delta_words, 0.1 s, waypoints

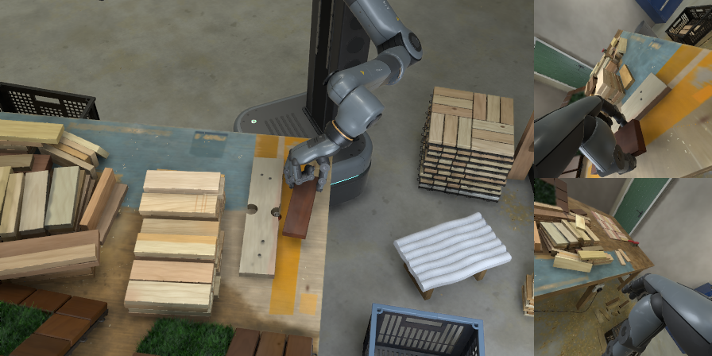R -357 838 1315, 0 100 0, -93 0 -37, 96, tips 17 -13 122, 29 106 124, 6 107 125, -18 107 121. L 78 1043 855, -5 94 -33, 100 7 4, 28, tips 13 -14 123, 26 -72 125, 6 -44 68, -13 -40 59. Camera 1853, 0 77 64, 100 0 0

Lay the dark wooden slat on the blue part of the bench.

R right 0 L right 2 up 18 away 6 tipnear 1 close 15t508463491i497534487m500500497r500500498
